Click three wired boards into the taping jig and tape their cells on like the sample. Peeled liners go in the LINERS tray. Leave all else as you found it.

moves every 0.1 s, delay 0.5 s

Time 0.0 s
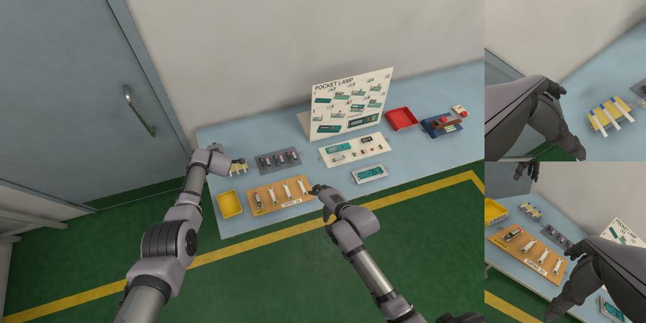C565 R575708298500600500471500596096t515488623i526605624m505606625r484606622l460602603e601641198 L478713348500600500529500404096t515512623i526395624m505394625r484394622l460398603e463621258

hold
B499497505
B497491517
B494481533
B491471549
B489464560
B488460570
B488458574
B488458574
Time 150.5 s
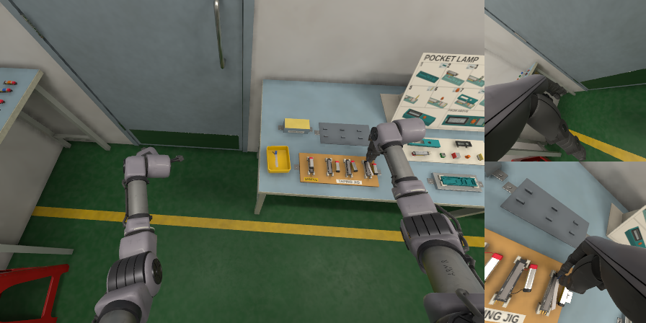C566 R629695344498591458526541587000t514541624i521549625m505544569r489540561l473537556e610630264 L413703338480598497561510421096t515512623i526395624m505394625r484394622l460398603e445635241

R460491503502501503500
R451496506503501503500
R446500508503500504500
R444500508503500504500t504510497r500501500l500501499
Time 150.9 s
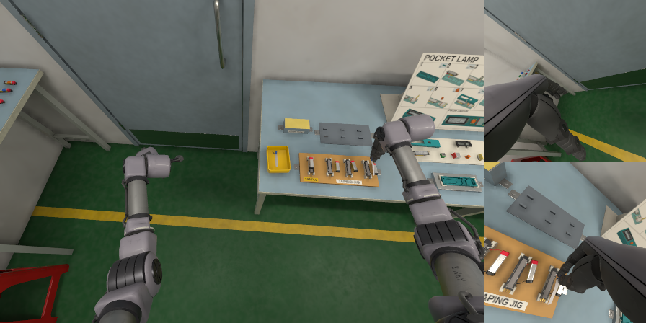C566 R629686342498591458526541587000t514541624i521549625m505544566r488541558l473538553e616627260 L413703338480598497561510421096t515512623i526395624m505394625r484394622l460398603e445635241

R445500508503500503500
R446500508504500503500
R446500508504500503500
R446500507503500503500
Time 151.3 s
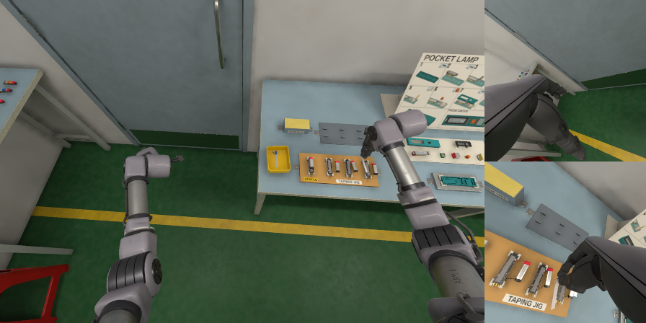C566 R614681343495592461525539589000t514541624i521549625m505545563r488542556l472539551e613631258 L413703338480598497561510421096t515512623i526395624m505394625r484394622l460398603e445635241

R445500507503500504500
R446501508503501504500
R445500508504501503500
R446501507503500503500
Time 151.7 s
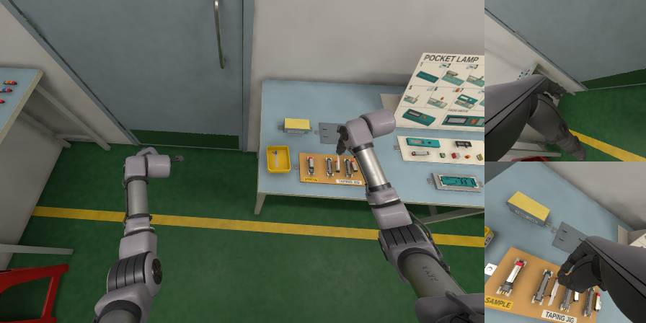C566 R591681346491593465524536590000t514541624i521549625m505545563r488543556l472540550e598639260 L413703338480598497561510421096t515512623i526395624m505394625r484394622l460398603e445635241

R449503507503500503500
R454506507503500503500
R466512504
R475517502
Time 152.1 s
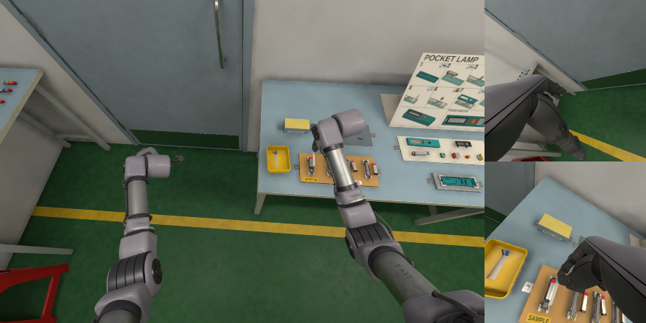C566 R569682349486594470522533592000t514541624i521549625m505545563r488543556l472540550e579644261 L413703338480598497561510421096t515512623i526395624m505394625r484394622l460398603e445635241

R485517501
R491513501501500500500
R496507501
hold
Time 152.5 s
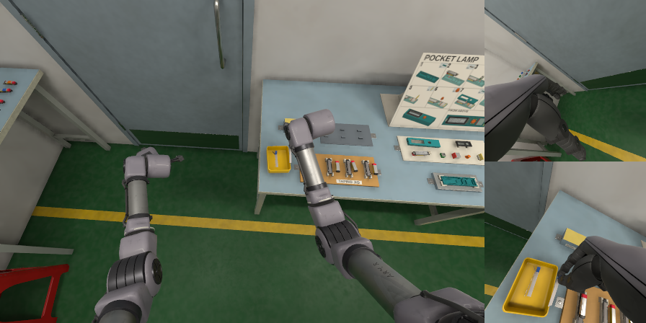C566 R548683352482595474521529593000t514541624i521549625m505545563r488543556l472540550e561645262 L413703338480598497561510421096t515512623i526395624m505394625r484394622l460398603e445635241

hold
hold
hold
R500506499
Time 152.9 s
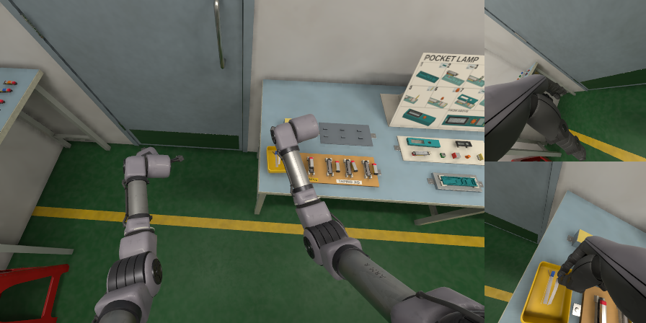C566 R540689353482595475521529593000t514541624i521549625m505545563r488543556l472540550e555644261 L413703338480598497561510421096t515512623i526395624m505394625r484394622l460398603e445635241

R500512499
R500514499
R500510500t503508497i499492497
R500506500t501503499i500497499
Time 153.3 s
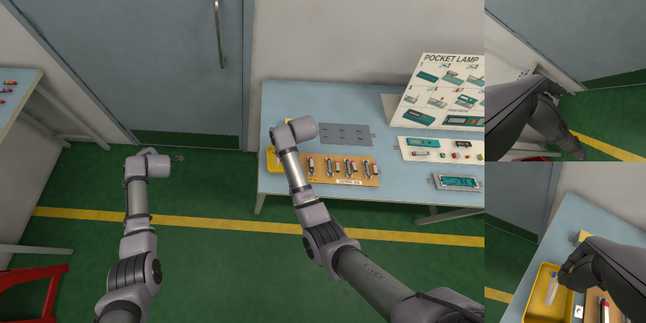C566 R540690353482595475521528594000t514541624i521549625m505545563r488543556l472540550e555644261 L413703338480598497561510421096t515512623i526395624m505394625r484394622l460398603e445635241

Rt500499500i500500499
Ri500501500
Rt500499500
Ri500501500
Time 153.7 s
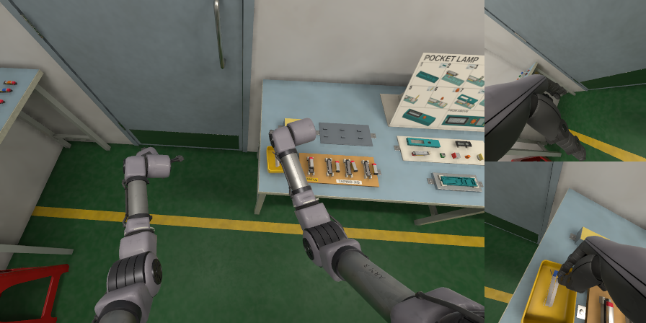C566 R540693352482595475521529593000t514541624i521549625m505545563r488543556l472540550e555644261 L413703338480598497561510421096t515512623i526395624m505394625r484394622l460398603e445635241

Rt500497500i500503500
Rt501493500i501509499m500499503r500499503l500499503
Rt501491500i501510500m500499507r500498506l500499504
Rt501494500m500499509r500497507l500499504
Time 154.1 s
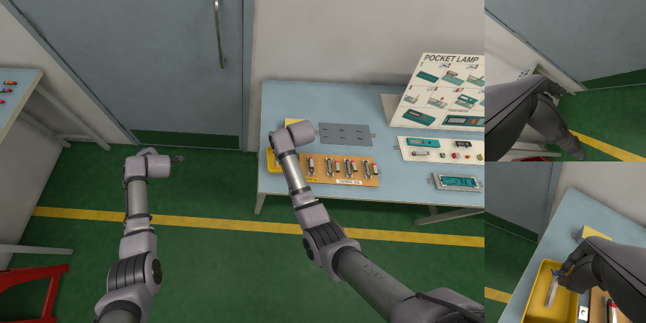C566 R540695352482595475521528594000t514539624i521551625m505545563r488543556l472540550e555645261 L413703338480598497561510421096t515512623i526395624m505394625r484394622l460398603e445635241

Rr500499506l500499505
Rm500500505r500499504l500499504
Rl500499504
hold
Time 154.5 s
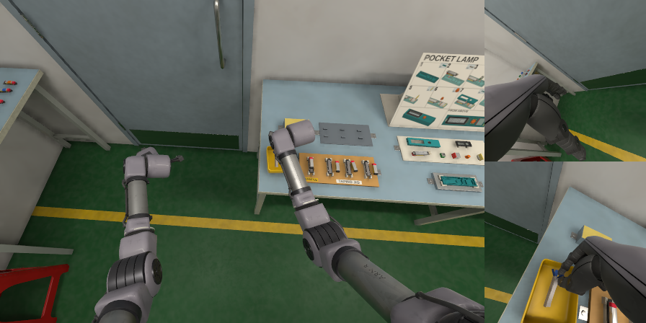C566 R540695352482595475521528594000t514537624i521554625m505544563r488543557l472540551e555645261 L413703338480598497561510421096t515512623i526395624m505394625r484394622l460398603e445635241

Rr500500501
hold
hold
hold
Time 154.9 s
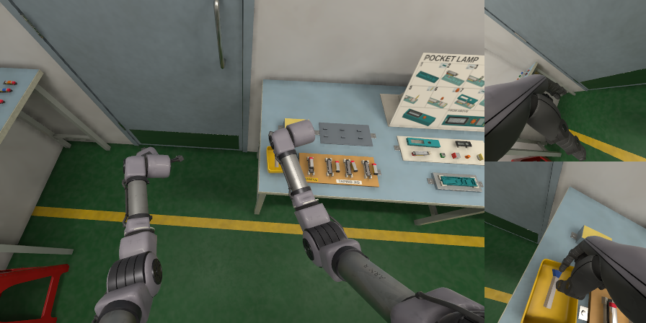C566 R540695352482595475521528594007t515531624i522562625m505543572r489540564l473538557e555645261 L413703338480598497561510421096t515512623i526395624m505394625r484394622l460398603e445635241

hold
hold
R502494500t500496500i500505500
R507489499501500501500t500492500i501508500
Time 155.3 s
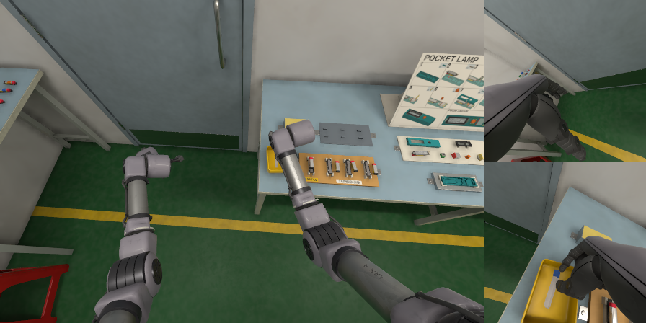C566 R540695352482595475521528594007t515531624i522562625m505543574r489540566l473538559e555645261 L413703338480598497561510421096t515512623i526395624m505394625r484394622l460398603e445635241

R520491496503500503500t500490500i501511500
R534497491504500506500t500489500i501511500
R547500488506501508500t500489500i501511500
R553500487507501509500t500489500i501510500
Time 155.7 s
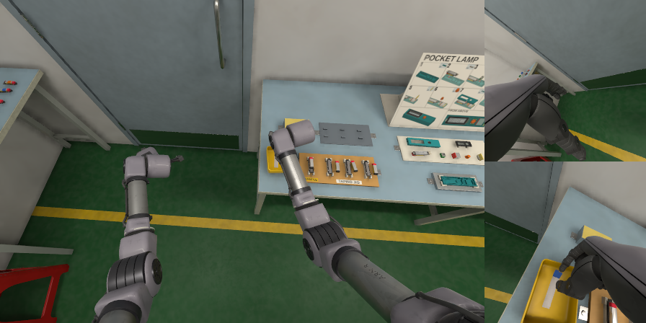C566 R540695352482595475521528594007t515531624i522562625m505543574r489540566l473538559e555645261 L413703338480598497561510421096t515512623i526395624m505394625r484394622l460398603e445635241

R556500487508500509500
R555500487508500510500
R555500486508500510500
R556500486508500510500
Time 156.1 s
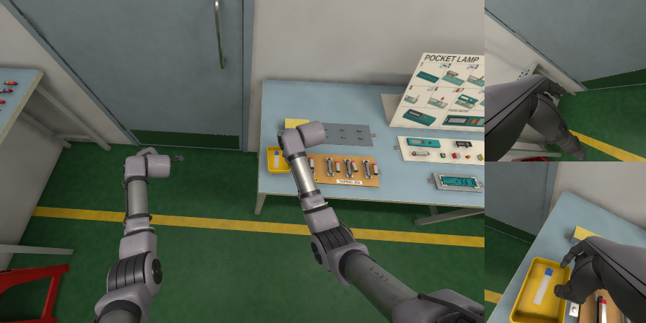C566 R547692351478595479520526594022t515521624i523573625m505543574r489540566l473538559e563647257 L413703338480598497561510421096t515512623i526395624m505394625r484394622l460398603e445635241

R554500487508501509500
R551501488508501509500
R543504489506500508500
R535508492504500506500
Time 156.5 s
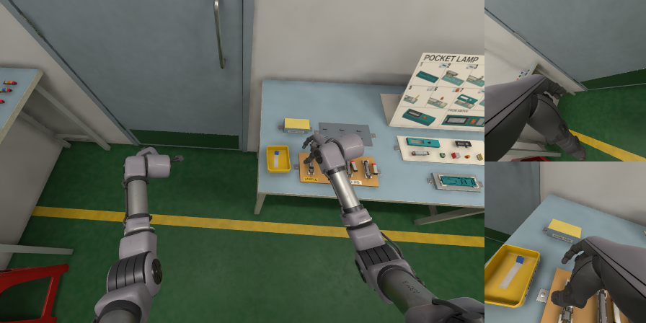C566 R568692347466593489518518597037t515510624i524582625m505543574r489540566l473538559e591646247 L413703338480598497561510421096t515512623i526395624m505394625r484394622l460398603e445635241

R522510496
R513510497501501501500
R505506498
hold
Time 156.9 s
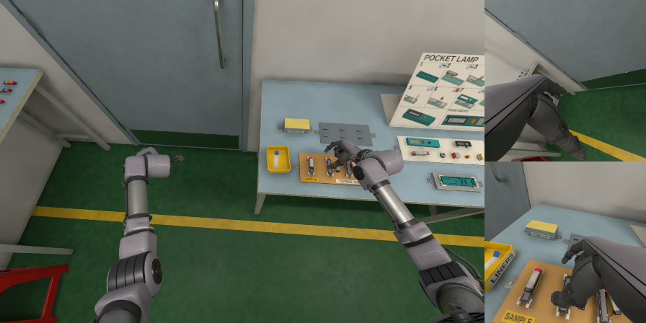C566 R590692342454589499516510598038t515510624i524583625m505543574r489540566l473538559e619633237 L413703338480598497561510421096t515512623i526395624m505394625r484394622l460398603e445635241

hold
hold
hold
R502506499
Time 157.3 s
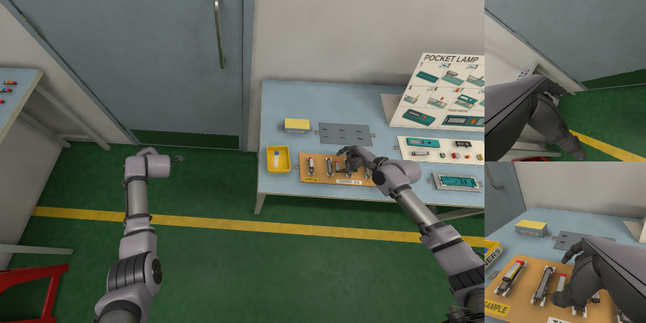C566 R600695340449586502516507598038t515510624i524583625m505543574r489540566l473538559e626627236 L413703338480598497561510421096t515512623i526395624m505394625r484394622l460398603e445635241

R503512498
R503514498
R501511499
R500507499
hold
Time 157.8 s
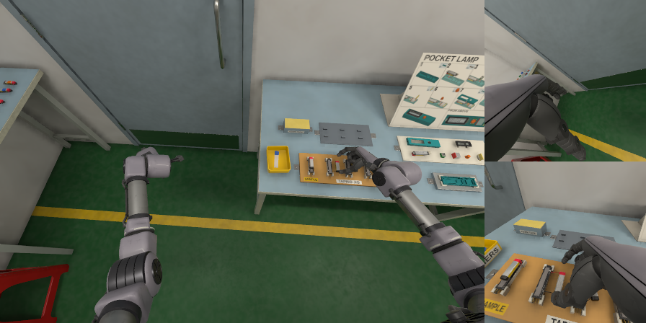C566 R601696339449586503516507598038t515510624i524583625m505543574r489540566l473538559e626627236 L413703338480598497561510421096t515512623i526395624m505394625r484394622l460398603e445635241

hold
R500501499500501500500t500503500i500498500
Rt500506500i499495500
hold
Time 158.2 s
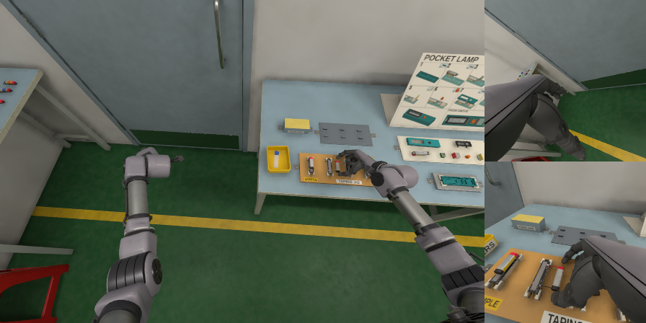C566 R602701339449586503516507598038t515510624i524583625m505543574r489540566l473538559e624629236 L413703338480598497561510421096t515512623i526395624m505394625r484394622l460398603e445635241

R500501500t500504500i500495500
Rt500503500i500495500
hold
Rt499503500i499496500
Rt500502500i500498500
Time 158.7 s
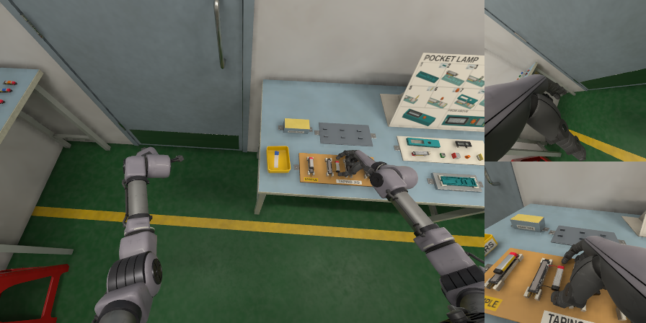C566 R602701339449586503517506598036t515511624i524581625m505543574r489540566l473538559e624630236 L413703338480598497561510421096t515512623i526395624m505394625r484394622l460398603e445635241

Rt500505500i500495500m500500497r500501498l500500498
Rr500500497
Rt500507499i500494499m500500497l500500497
Rt500507499m500500497r500500497
hold
R500501499500500499500i500494499m500500497r500500497l500501498
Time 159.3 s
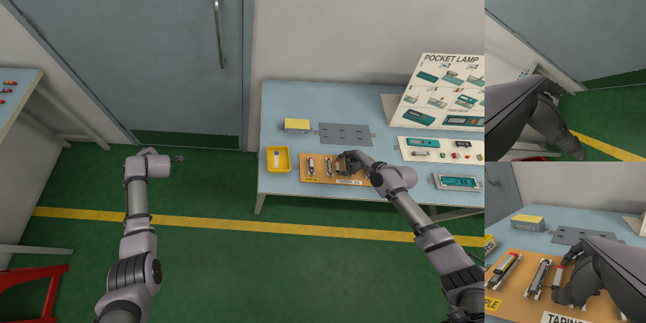C566 R602701339449586503517506598031t516514625i523576625m505543574r489540566l473538559e624630236 L413703338480598497561510421096t515512623i526395624m505394625r484394622l460398603e445635241

R499498500500499497500
R497495500499499495500m500501498r500501498l500501498
R496492501499499492500
R495492500499499490500
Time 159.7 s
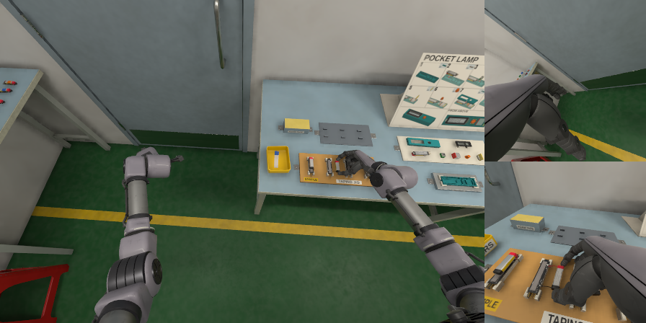C566 R602701339449586503517506598030t516514624i523575625m505543570r489540562l473538556e624630236 L413703338480598497561510421096t515512623i526395624m505394625r484394622l460398603e445635241

R494493500500499487500
R493495501499500484500
R491495502499500482500
R490495502499500481500
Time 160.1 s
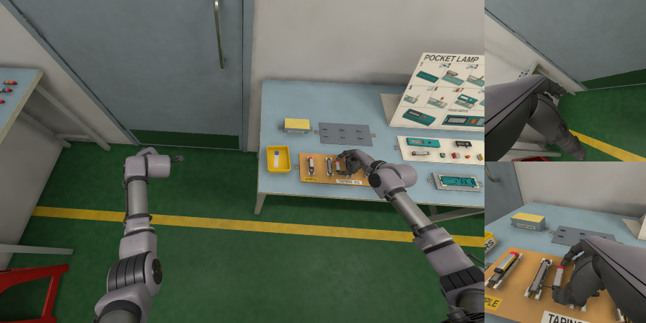C566 R601699339453588502516506598030t515515624i523575625m505544567r489541559l473539554e624630236 L413703338480598497561510421096t515512623i526395624m505394625r484394622l460398603e445635241

R491496502499500480500
R491496501499500479500
R490496501499500480500
R490497501498500480500
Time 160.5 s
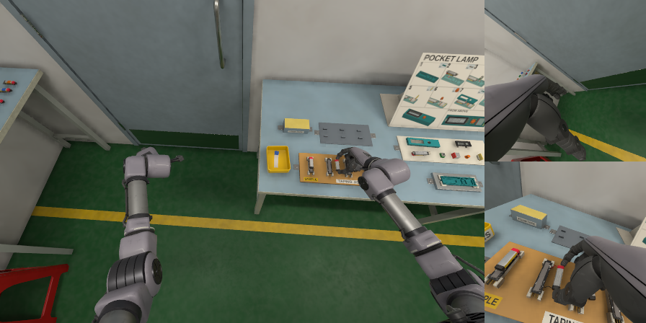C566 R600697339472596501517504599030t515515624i523575625m505544567r488541559l473539554e620633234 L413703338480598497561510421096t515512623i526395624m505394625r484394622l460398603e445635241

R491498501498500480500
R491499502499500479500
R492501501499500479500
R492503501498500480500
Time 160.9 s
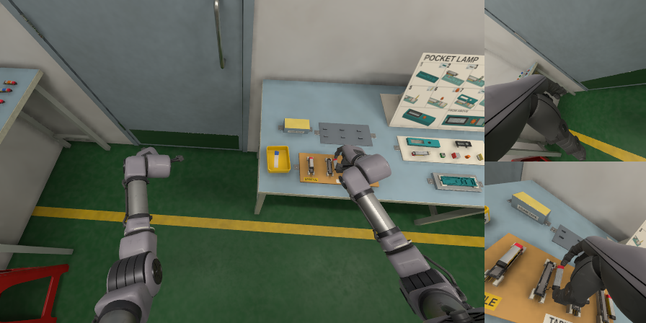C566 R597695339499600500517500598030t515515624i523575625m505544567r488541559l473539554e608641234 L413703338480598497561510421096t515512623i526395624m505394625r484394622l460398603e445635241

R492503501498500481500
R493502501499500483500
R494503500499499485500
R495503500499499487500t502506500
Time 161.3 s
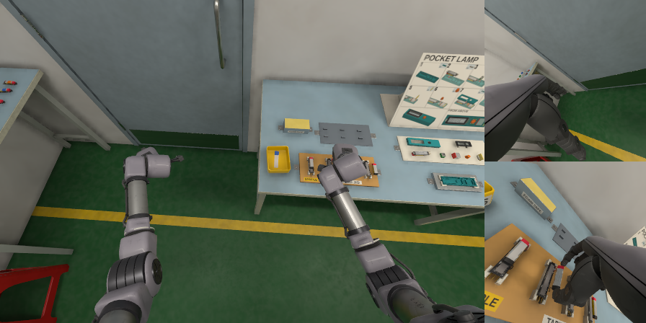C566 R595694340527596499517497598030t515515624i523575625m505544567r488541559l473539554e592648236 L413703338480598497561510421096t515512623i526395624m505394625r484394622l460398603e445635241

R495503500499500488500
R495503500500500488500
R495504500500500488500
R495504500499500489500
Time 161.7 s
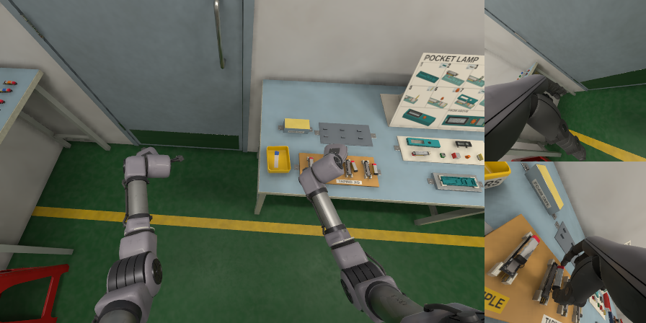C566 R592695340551586497516494599030t515515624i523575625m505544567r488541559l473539554e578652237 L413703338480598497561510421096t515512623i526395624m505394625r484394622l460398603e445635241

R495504500499500488500
R496503500499500488500
R497503500499500488500
R497504500499500489500
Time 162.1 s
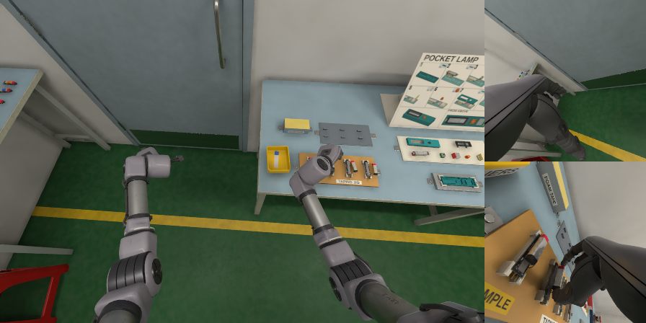C566 R591695340565576497514492599030t515515624i523575625m505544567r488541559l473539554e571652238 L413703338480598497561510421096t515512623i526395624m505394625r484394622l460398603e445635241

R497504500499500489500
R497504500500500489500
R498503500500500491500
R498503500500500494500
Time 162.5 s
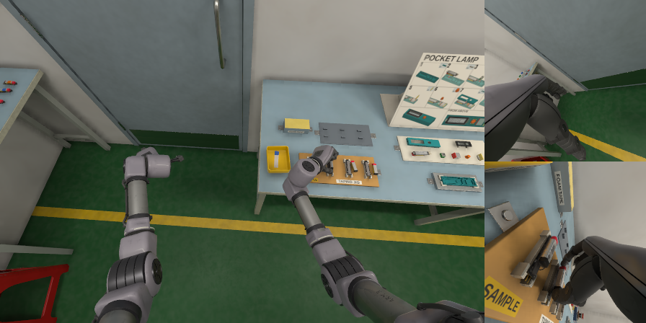C566 R590696340578563496513491599030t515515625i523575625m505544567r488541559l473539554e566652240 L413703338480598497561510421096t515512623i526395624m505394625r484394622l460398603e445635241

Rt504507499
hold
hold
Rt502503500i499497500
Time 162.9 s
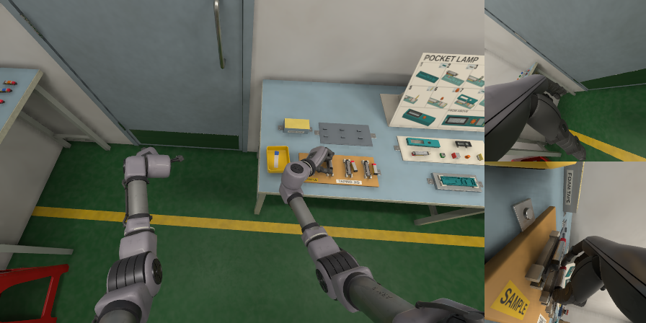C566 R589697340587550495511490599030t514515624i523575625m505544567r488541559l473539554e563651243 L413703338480598497561510421096t515512623i526395624m505394625r484394622l460398603e445635241

Rt500500501i500499500
Rt500499500i500501500
Rt500499500
Rt501499500i500501500
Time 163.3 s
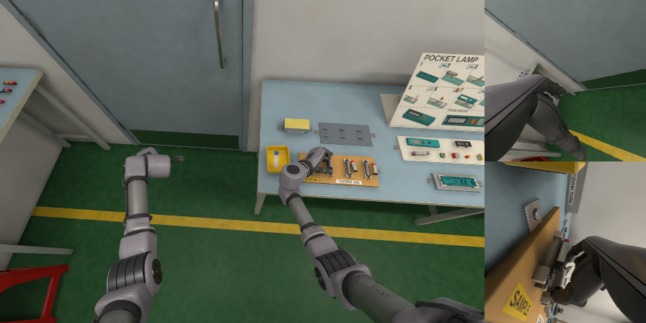C566 R588697340589546495511489599030t514515624i523575625m505544567r488541559l473539554e562651244 L413703338480598497561510421096t515512623i526395624m505394625r484394622l460398603e445635241

Rt501498500i500501500
Rt501494500i500505500
Rt502493500i500506500m500499504r500499503l500499503
Rt503493500m500499505r500499505l500499504
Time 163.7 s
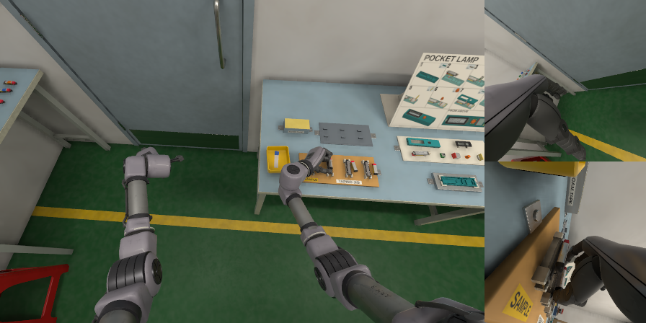C566 R588697340588546495511489599032t513514624i523576625m505544567r488541559l473539554e562651244 L413703338480598497561510421096t515512623i526395624m505394625r484394622l460398603e445635241

Rt503495500m500500505r500499505l500499504
Rt503496500m500500504r500500504l500500503
Rt503496500l500500502
R500500499500500501500t503496500
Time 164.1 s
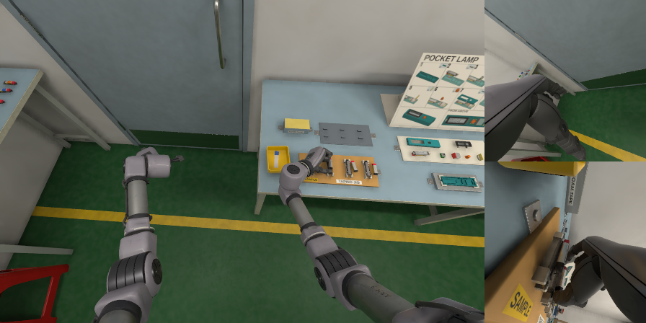C566 R588697340588547495511489599035t512512624i523579625m505544567r488541559l473539554e562651244 L413703338480598497561510421096t515512623i526395624m505394625r484394622l460398603e445635241

R501500499500500504500t504496500m500500501
R501500498500500507500
R501499498501500510500t503497500
R502499498501500514500
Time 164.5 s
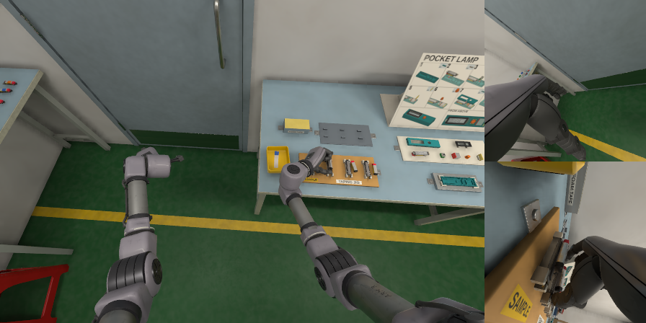C566 R588697340588547495511489599039t514509624i524583625m505544573r489540565l473538558e562651244 L413703338480598497561510421096t515512623i526395624m505394625r484394622l460398603e445635241

R503499498501500516500
R504498499501501518500
R504498499502501519500
R504498499502500519500
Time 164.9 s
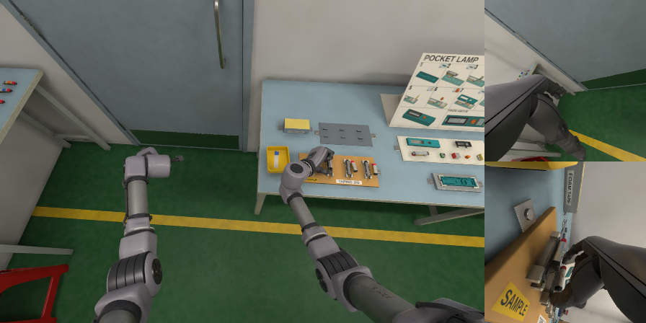C566 R589697340585553495511490599040t515509624i524583625m505543574r489540566l473538559e563651243 L413703338480598497561510421096t515512623i526395624m505394625r484394622l460398603e445635241

R503498498502500518500
R503498498501500518500t502498500
R503498499501500519500
R504498500502500519500t501499500
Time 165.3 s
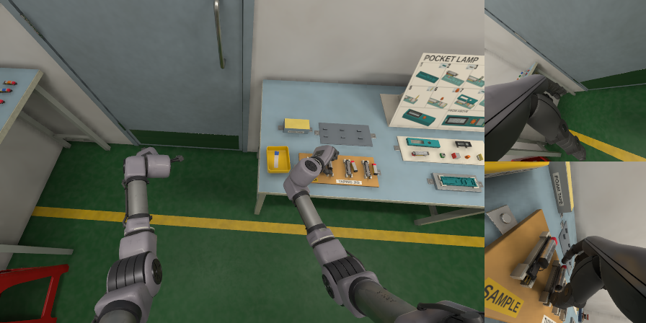C566 R590696340570571495514492599040t516509624i524583625m505543574r489540566l473538559e567652240 L413703338480598497561510421096t515512623i526395624m505394625r484394622l460398603e445635241

R505498500502500518500
R505498500501500518500t499501500
R505498500501500518500t498502500
R504498500501500518500t498503500
